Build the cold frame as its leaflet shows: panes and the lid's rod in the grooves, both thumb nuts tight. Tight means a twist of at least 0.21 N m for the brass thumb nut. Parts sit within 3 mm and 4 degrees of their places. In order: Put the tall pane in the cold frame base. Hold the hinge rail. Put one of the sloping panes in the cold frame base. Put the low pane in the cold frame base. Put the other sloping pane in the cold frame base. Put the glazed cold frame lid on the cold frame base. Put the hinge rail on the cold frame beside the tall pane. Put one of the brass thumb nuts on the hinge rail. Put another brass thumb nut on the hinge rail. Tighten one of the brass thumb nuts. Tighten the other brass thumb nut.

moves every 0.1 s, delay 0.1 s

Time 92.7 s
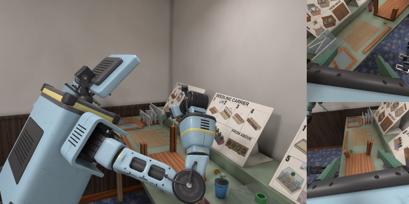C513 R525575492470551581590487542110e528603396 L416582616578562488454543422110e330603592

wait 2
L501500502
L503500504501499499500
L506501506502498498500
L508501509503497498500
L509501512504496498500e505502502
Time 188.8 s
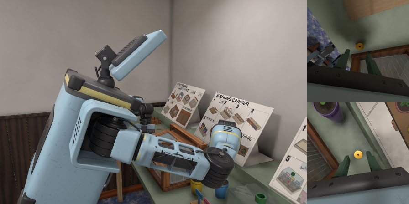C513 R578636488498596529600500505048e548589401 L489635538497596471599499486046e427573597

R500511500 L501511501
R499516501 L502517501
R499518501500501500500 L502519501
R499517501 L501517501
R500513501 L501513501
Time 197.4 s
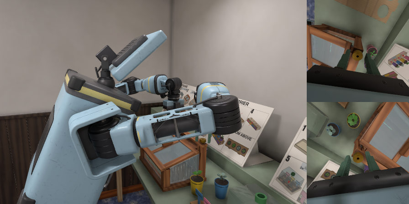C513 R556599474500600499405500533042e550545397 L530598540502600499589499546042e465553584

hold
L500500500
R500500500500500500460 L500500500500500500460
R500501500500500500460 L499500500499500500460
R500501500500504500460 L499501500499504500460
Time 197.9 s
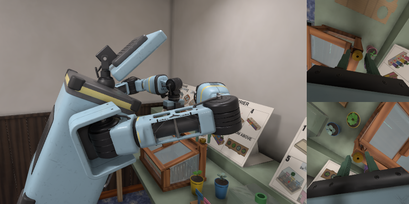C513 R556600474500600500405500533033e550545397 L530598540501600500589499546034e465553583

R500501500499515500500 L499501500500515500500
R500501500499528500500 L500501500500528501500
R500501500500542500500e499494500 L500501500500542501500
R500501500500552500500 L500501500500552500500
R500501500500555500500e498492501 L499501500500556500500
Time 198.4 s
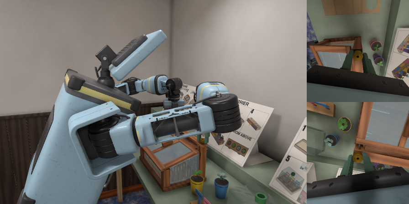C513 R556600474500600499433501575026e550544397 L529598540501600500600499497026e465554583

R500501500500555500500 L499501500500555500500
R500501500500555500500 L499501500500555500500
R500501500500555500500e498491500 L499501500500555501500e501501500
R500501500500555500500 L499501500500555501500
R500501500500555500500 L499501501500555500500
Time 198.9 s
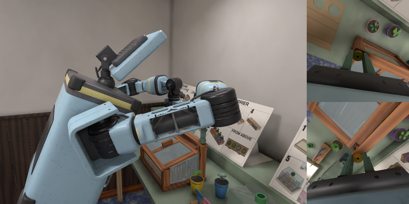C513 R556600474500600499531501595026e549539398 L530598539501600500548499412026e466556583

R500501500500555500500e497491501 L499501501500555501500
R500501500500555500500 L499501501500555501500
R500501500500555500500 L499501501500555500500
R499501500500556500500 L499501501500556500500e500501500
R499501500500555500500 L499501501500555501500
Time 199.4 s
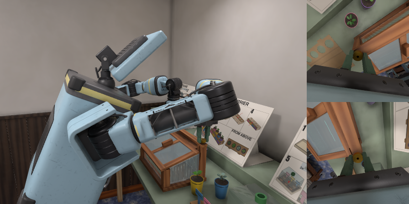C513 R556600474500600499598501521026e547535398 L530598539501600499448500415026e466558583

R499501500500555500500e496489503 L499501501500555501500
R499501500500554500500 L499501501500555500500
R499501500500555500500 L499501502500555500500
R499501500499555500500e495488505 L499501502500555501500
R499501500499555500500 L499501502500555501500
